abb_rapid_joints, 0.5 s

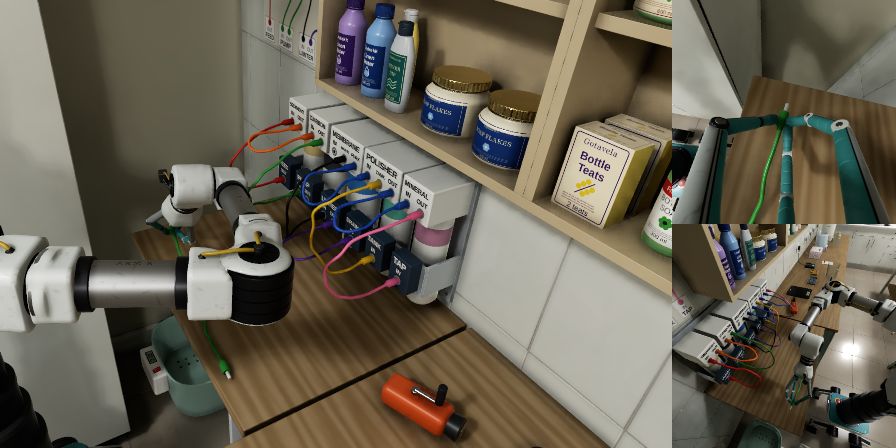R joints 92 31 -95 109 -88 46 -85, 451 163 46, 5 63 -77, 95 -27 -16, 8, tips 0 -16 198, 7 5 196, 0 6 193. Torso joints 292. Base. Camera 126 -899 780, 51 67 -54, 82 -57 8
MoveAbsJ [92.0,31.0,-95.0,108.7,-88.4,45.7,-85.4], vmax, fine, tool0;
g_MoveTo 7.9;
Set_thumb [0.0,-15.5,197.5];
Set_index [7.4,5.3,196.2];
Set_middle [0.3,6.4,193.1];
Set_torso [292.2];
Set_base [0.0,0.0,0.0];

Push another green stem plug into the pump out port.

MoveAbsJ [94.7,39.8,-94.0,111.3,-93.7,45.6,-62.7], vmax, fine, tool0;
g_MoveTo 13.3;
Set_thumb [0.0,6.4,189.9];
Set_index [-14.6,-8.3,185.1];
Set_middle [13.0,-9.2,184.9];
Set_base [-0.1,-0.1,0.0];
